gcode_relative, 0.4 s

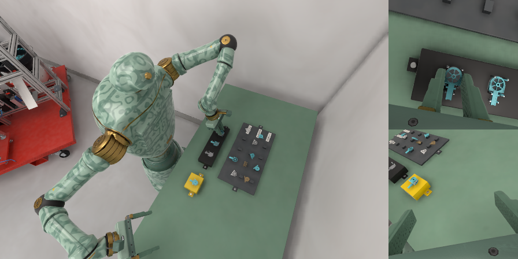R 350 -424 171, 58 60 -55, 69 -72 -5, 110. L 417 139 60, 37 -2 -93, -6 -100 0, 23. Base. Camera 565 -361 916, -29 45 -85, 91 42 -8

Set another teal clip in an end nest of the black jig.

T2 G91 G1 X-0.2 Y0.1 Z-12.6 A0.0 B0.0 C0.0 S0.2
